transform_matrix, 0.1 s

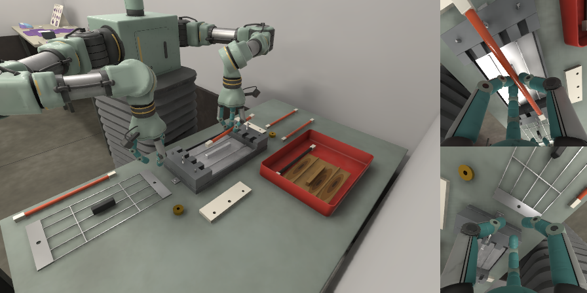R 365 -283 104, 1 5 -100, -98 21 0, 33, tips 0 -24 147, 21 12 146, -21 12 146. L 457 -6 112, 5 -1 -100, 99 -12 5, 5, tips 0 18 146, 5 -4 145, -6 -4 145. Base. Camera 809 -618 525, -44 69 -58, 83 56 3
right matrix: -0.210 -0.978 0.013 0.365 -0.977 0.210 0.045 -0.283 -0.047 -0.004 -0.999 0.104; gripper: 0.033; thumb: 0.000 -0.024 0.147; index: 0.021 0.012 0.146; middle: -0.021 0.012 0.146
left matrix: 0.117 0.992 0.046 0.457 0.993 -0.116 -0.008 -0.006 -0.002 0.046 -0.999 0.112; gripper: 0.005; thumb: 0.000 0.018 0.146; index: 0.005 -0.004 0.145; middle: -0.006 -0.004 0.145
base: 0.000 0.000 0.000

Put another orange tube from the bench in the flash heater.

right matrix: -0.210 -0.978 0.002 0.325 -0.977 0.210 0.030 -0.342 -0.030 0.005 -1.000 0.093
left matrix: 0.177 0.983 0.049 0.403 0.984 -0.176 -0.017 -0.032 -0.008 0.051 -0.999 0.104; gripper: 0.002; thumb: 0.000 0.002 0.138; index: -0.013 0.007 0.132; middle: 0.010 0.006 0.133
